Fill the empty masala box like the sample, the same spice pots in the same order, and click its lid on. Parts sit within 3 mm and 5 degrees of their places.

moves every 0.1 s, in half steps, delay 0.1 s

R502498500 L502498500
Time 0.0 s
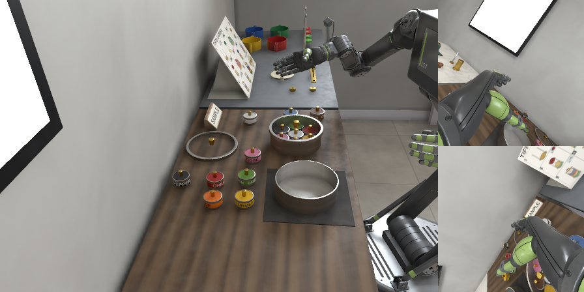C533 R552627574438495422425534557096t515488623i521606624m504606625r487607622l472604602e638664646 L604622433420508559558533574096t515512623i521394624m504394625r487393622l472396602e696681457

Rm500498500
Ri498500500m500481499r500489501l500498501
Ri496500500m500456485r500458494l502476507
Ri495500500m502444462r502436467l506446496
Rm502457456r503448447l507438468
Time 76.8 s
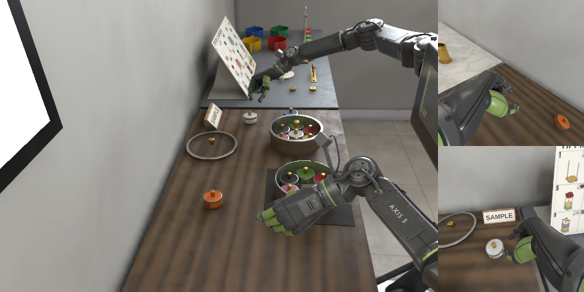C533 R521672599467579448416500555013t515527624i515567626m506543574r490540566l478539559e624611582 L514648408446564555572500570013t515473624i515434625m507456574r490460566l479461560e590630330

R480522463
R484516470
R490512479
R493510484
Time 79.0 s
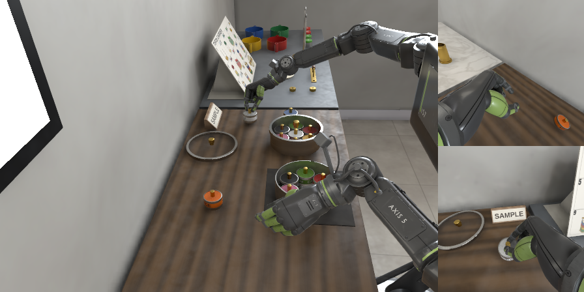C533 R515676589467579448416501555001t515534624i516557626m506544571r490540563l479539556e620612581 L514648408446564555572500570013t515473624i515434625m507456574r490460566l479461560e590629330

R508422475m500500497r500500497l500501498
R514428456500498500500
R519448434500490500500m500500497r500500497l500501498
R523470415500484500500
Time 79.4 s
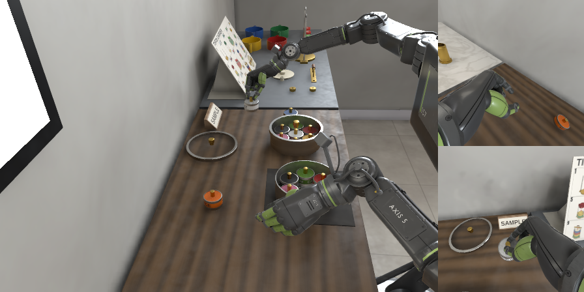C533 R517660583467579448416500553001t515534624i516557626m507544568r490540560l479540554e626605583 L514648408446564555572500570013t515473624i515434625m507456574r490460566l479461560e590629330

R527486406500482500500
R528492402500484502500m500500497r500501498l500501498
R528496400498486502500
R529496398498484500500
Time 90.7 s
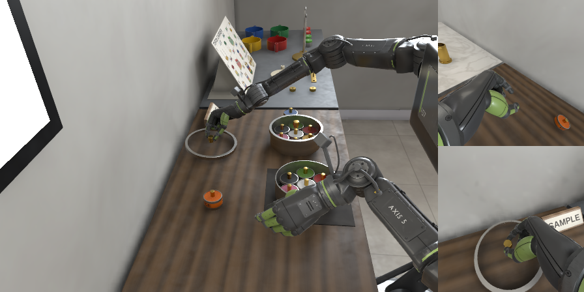C533 R478680548454574451428500569006t513532624i518561626m507544568r490540561l479539555e588617563 L514648408446564555572500570013t515473624i515434625m507456574r490460566l479461560e590630330

R515416489t506522492m500500497r500501497l500501498e514454519
R526420475500498500500e520454521
R537438463500490500500t507521493m500500497l500501498
R548458451500482500500m500501498r499501498
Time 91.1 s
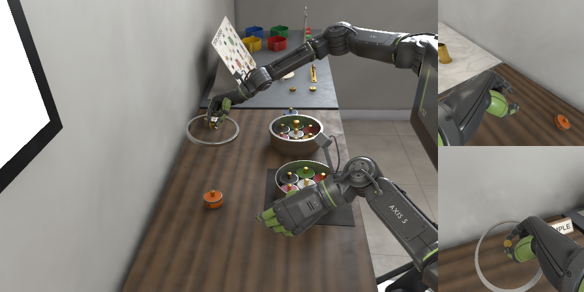C533 R481663544454574451427500568006t514532624i519562626m507544565r490541558l479540553e592607568 L514647408446564555572500570013t515473624i515434625m507456574r490460566l479461560e590629330

R560482440500478500500
R566490431500476500500
R572496426498476500500t506521492m500501499r500502499l500501499
R572496426498476500500e527498516
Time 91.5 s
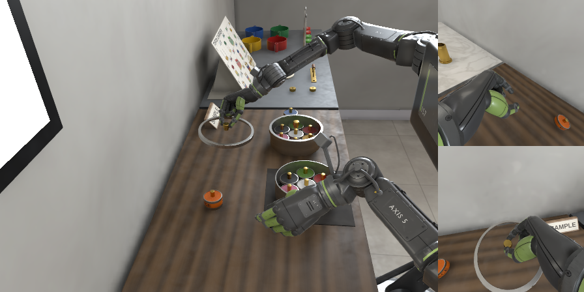C533 R495660530463575445417500555006t514532624i519562626m507545563r490542556l478541552e600604573 L514648408446564555572500570013t515473624i515434625m507456574r490460566l479461560e590629330

R572496426500478500500e522498511
R572496426500478500500e520500511
R572496426498476500500e517500508
R572498426498476500500e511500505
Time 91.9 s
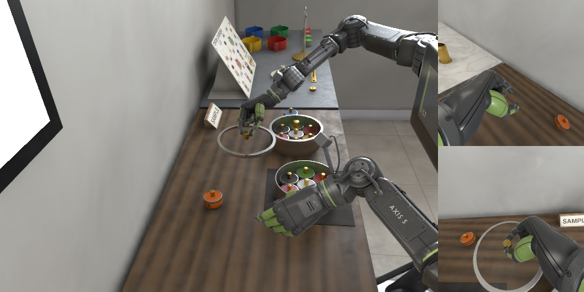C533 R511660514473574439409500540007t516532624i518562626m507546563r490543556l478542551e606605577 L514648408446564555572500570013t515473624i515434625m507456574r490460566l479461560e590629330

R570496425500478500500
R569498427500478500500t506521492
R571496428498478500500
R571498428498476500500
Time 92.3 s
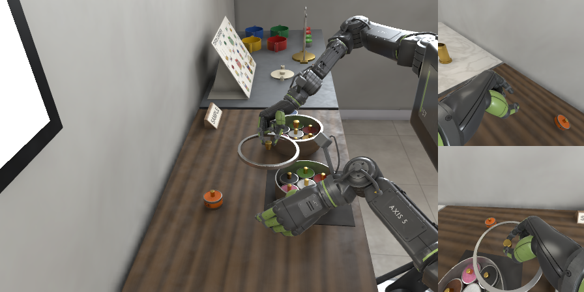C533 R527660497484574435403500524007t517532624i518562626m507546563r490543556l478542551e608606578 L514648408446564555572500570013t515473624i515434625m507456574r490460566l479461560e590629330

R567496429500474500500
R564500434500474500500
R561504438500480500500e483508492
R556510441498486500500e478512489
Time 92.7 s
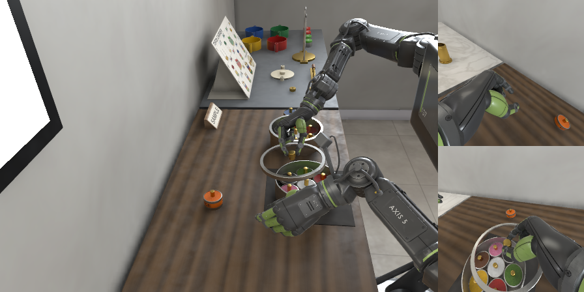C533 R542660482496575433400500506007t519532624i518562626m507546563r490543556l478542551e607608577 L514648407446564555572500570013t515473624i515434625m507456574r490460566l479461560e590629330

R542510458498490500500e484514490
R526506475500494500500t501521493
R512502490500496500500
hold
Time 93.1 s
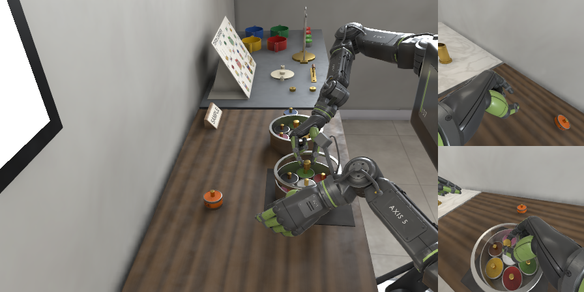C533 R550663474500574433400500500007t519532624i518562626m507546563r490543556l478542551e604611575 L514648407446564555572500570013t515473624i515434625m507456574r490460566l479461560e590629330

hold
R502496500
hold
R502500500502500502500
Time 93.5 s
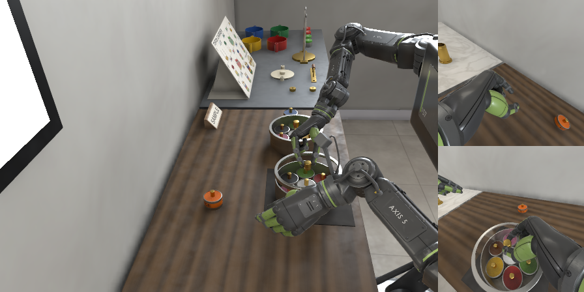C533 R550663474501574433400500499007t519532624i518562626m507546563r490543556l478542551e604611575 L514648407446564555572500570013t515473624i515434625m507456574r490460566l479461560e590629330

R504506501503500505500
R504512501507500508500
R502514500507500508500
R502514500505500505500
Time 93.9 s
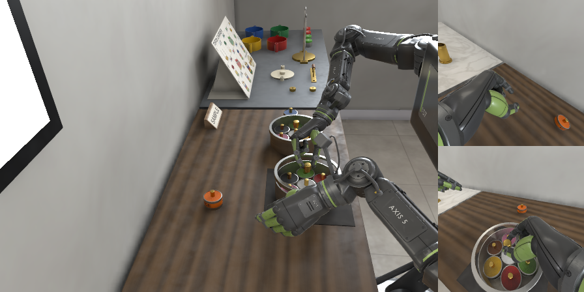C533 R550665474498577436400496499007t519532624i518562626m507546563r490543556l478542551e604613575 L514648407446564555572500570013t515473624i515434625m507456574r490460566l479461560e590629330

R502512502
R503510503
R504510501
R502510500
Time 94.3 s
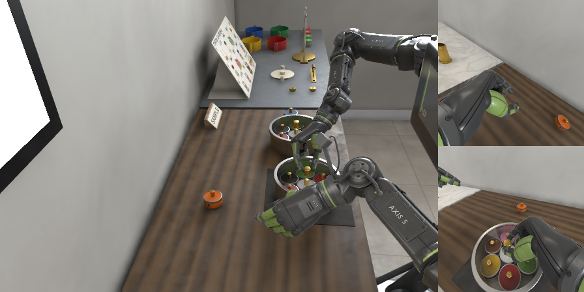C533 R550669474497578437400495499007t519532624i518562626m507546563r490543556l478542551e604615574 L514648407446564555572500570013t515473624i515434625m507456574r490460566l479461560e590629330

R502506500
R502502500
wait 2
R502500500t503530487i503469485
R502504500t504536482i505464480
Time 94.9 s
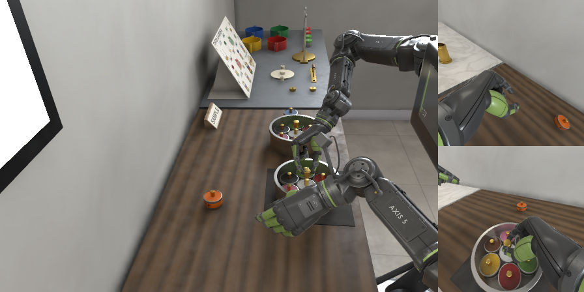C533 R550670474497578437400495499007t519532624i518562626m507546563r490543556l478542551e604617574 L514648407446564555572500570013t515473624i515434625m507456574r490460566l479461560e590629330

R502508500t504538481i506463479
R502512500i507463480
R502516502i508464481
R503520503
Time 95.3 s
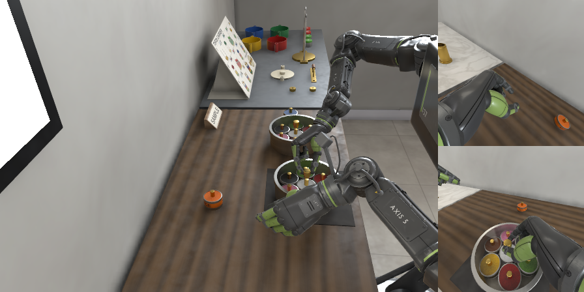C533 R550671474496577436400494498006t519533624i516561625m507545563r490543556l478542551e604617574 L514648407446564555572500570013t515473624i515434625m507456574r490460566l479461560e590629330

R502522500
R502524500t501537482i508463480
hold
hold
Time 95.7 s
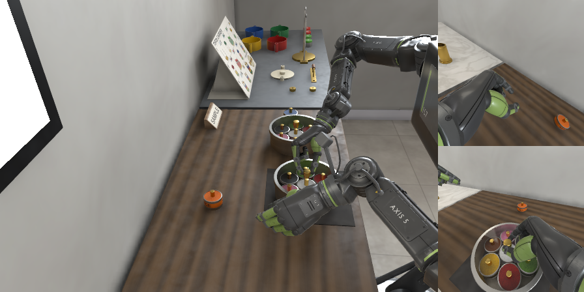C533 R550671474496577436400493498006t519533624i516561625m507545563r490543556l478542551e604618574 L514648408446564555572500570013t515473624i515434625m507456574r490460566l479461560e590629330

R502514500t501534484i507465483
R502508500t499527489i505472488
R502500500t499520493i504479492
R502494500t499517495i503482494
R502492500t498514496i501485495
